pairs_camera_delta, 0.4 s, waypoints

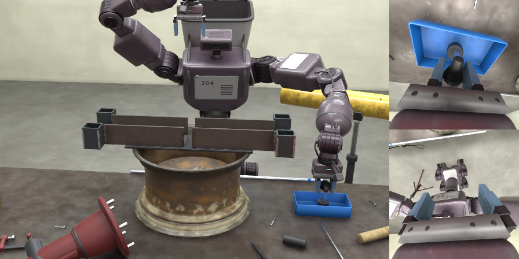R -19 -378 1750, 0 93 36, -100 -1 3, 94. L 458 207 1593, -1 93 36, -100 -4 9, 37. Camera 1658, 0 -93 -36

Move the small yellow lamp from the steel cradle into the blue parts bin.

R: position x=+0 y=+0 z=+0 | L: position x=+0 y=+2 z=+0 grip=-8
